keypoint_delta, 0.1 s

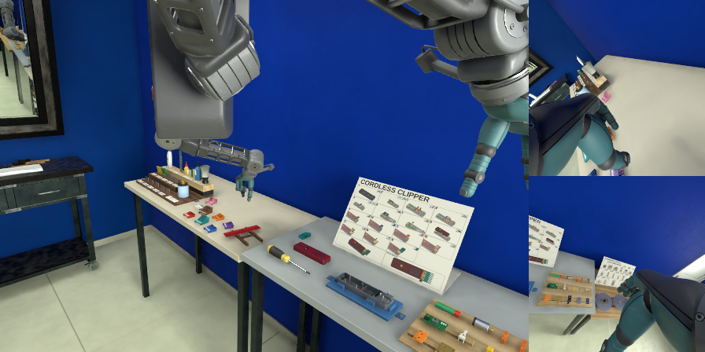R 330 133 414, 0 100 0, 97 0 22, 96, tips 15 -12 123, 21 106 124, 4 106 125, -13 107 122. L -67 535 1392, -1 100 -1, 50 -1 -87, 26, tips 15 -18 124, 15 -75 125, 6 -44 74, -10 -40 66. Base. Camera 1534, 1 30 95, 100 -3 0

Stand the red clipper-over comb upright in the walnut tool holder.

R500500500 L516529473469496478463495485t500500500i500499500m500500500r500500499
